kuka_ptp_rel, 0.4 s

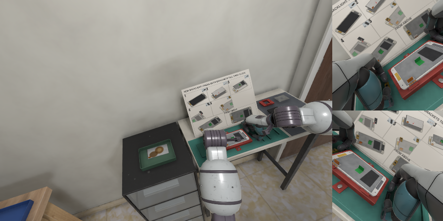R joints 55 49 -45 125 22 -87 66, 648 -212 0, 5 1 -100, 98 -21 5, 14, tips 24 34 133, 26 83 135, 8 54 93. L joints 55 16 -32 104 27 -81 12, 740 -2 0, 3 -5 -100, -88 47 -5, 6, tips 24 -39 133, 27 -77 135, 9 -54 93. Torso joints 474. Camera 353 385 729, 72 -32 -61, -55 -81 -21

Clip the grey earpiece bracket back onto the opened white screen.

R: GRIP(5.6)
R: SET_thumb({thumb_x -0.1, thumb_y 5.4, thumb_z -0.2})
R: SET_index({index_x 1.0, index_y -7.5, index_z 0.1})
L: GRIP(0.0)
L: SET_thumb({thumb_x -0.1, thumb_y -6.7, thumb_z -0.5})
L: SET_index({index_x 0.0, index_y 6.3, index_z 0.1})
